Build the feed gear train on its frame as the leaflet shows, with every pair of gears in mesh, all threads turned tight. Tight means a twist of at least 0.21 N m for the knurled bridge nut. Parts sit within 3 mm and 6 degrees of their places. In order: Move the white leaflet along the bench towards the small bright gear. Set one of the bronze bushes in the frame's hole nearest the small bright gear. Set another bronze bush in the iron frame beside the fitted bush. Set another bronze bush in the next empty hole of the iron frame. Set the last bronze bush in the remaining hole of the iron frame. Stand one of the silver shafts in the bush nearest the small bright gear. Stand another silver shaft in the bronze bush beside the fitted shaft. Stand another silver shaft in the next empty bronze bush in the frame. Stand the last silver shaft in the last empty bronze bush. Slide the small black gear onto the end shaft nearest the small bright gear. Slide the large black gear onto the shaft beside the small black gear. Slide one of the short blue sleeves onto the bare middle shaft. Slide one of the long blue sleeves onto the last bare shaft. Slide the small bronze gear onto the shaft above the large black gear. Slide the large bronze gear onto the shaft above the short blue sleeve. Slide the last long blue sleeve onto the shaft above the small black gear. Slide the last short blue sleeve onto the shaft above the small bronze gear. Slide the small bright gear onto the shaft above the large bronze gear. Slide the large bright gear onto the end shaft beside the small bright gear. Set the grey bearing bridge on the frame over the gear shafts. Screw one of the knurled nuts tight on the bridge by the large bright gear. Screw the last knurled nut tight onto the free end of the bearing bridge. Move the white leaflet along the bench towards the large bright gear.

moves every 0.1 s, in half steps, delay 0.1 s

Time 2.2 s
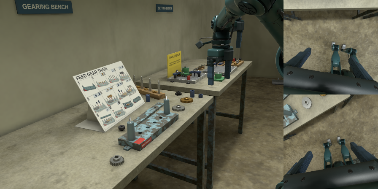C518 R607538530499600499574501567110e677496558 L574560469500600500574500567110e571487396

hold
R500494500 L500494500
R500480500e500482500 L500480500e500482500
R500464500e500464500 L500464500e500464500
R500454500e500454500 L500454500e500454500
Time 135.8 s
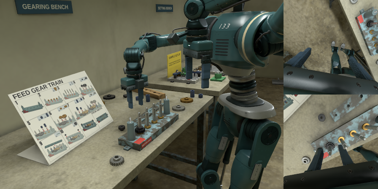C518 R486586488497600502577501564044e507526560 L541547423500600500480500598110e602473383

R462516605508494507500
R463514604508494507500
R462514605508494507500
R462514605508494507500
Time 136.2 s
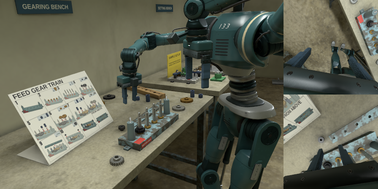C518 R479589508491599506574502567044e510526577 L541547423500600500480500598110e602473383

R462514605508494507500e523490567
R462516605509494506500
R462514605508496507500
R463514604506494507500
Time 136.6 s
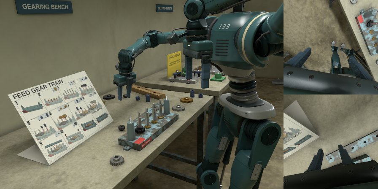C518 R470592531486598511571502571044e515525591 L541547423500600500480500598110e602473383

R462514605508494507500
R462514605508494507500
R460514605508494507500
R461514603508494507500
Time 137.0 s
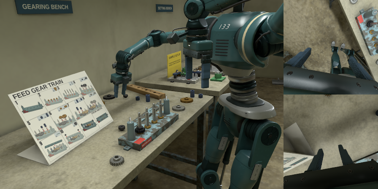C518 R462595553480597516567502574044e522525602 L541547423500600500480500598110e602473383

R463514604508496507500
R463514604506496507500
R461514603506494507500e521498523
R460514605507494509500
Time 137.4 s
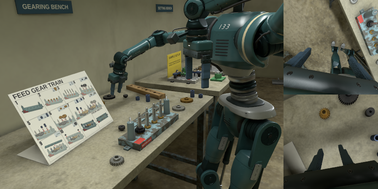C518 R453598576474595519564502577044e527526608 L541547423500600500480500598110e602473383

R462514605507494509500
R462516605508494507500
R460512605508494507500
R461512603508494507500
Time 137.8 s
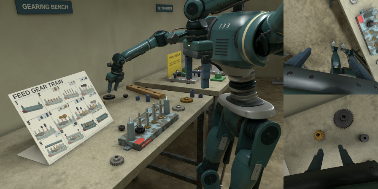C518 R444602599468592523561501580044e530527611 L541547423500600500480500598110e602473383

R462512601507494509500
R466516590505494509500
R471518577506496507500
R480522550505498504500
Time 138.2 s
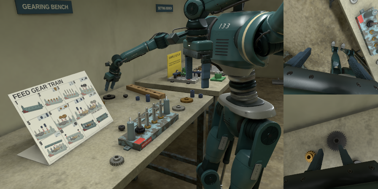C518 R437605619461589526557501582044e528531609 L541547423500600500480500598110e602473383

R488524523
R495516507
hold
hold
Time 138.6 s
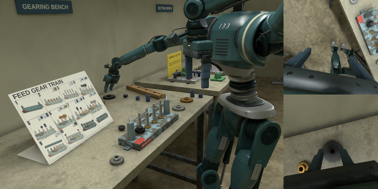C518 R434609624460588527557500582044e527534607 L541547423500600500480500598110e602473383

R502518501
R502536501
R500542500
R500534500
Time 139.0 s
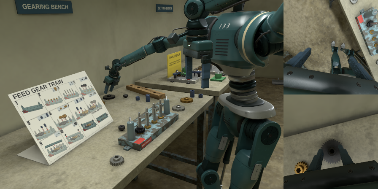C518 R434615625460588527557500582044e526537605 L541547423500600500480500598110e602473383

R503520499
R501506498
hold
R500500500500500500460
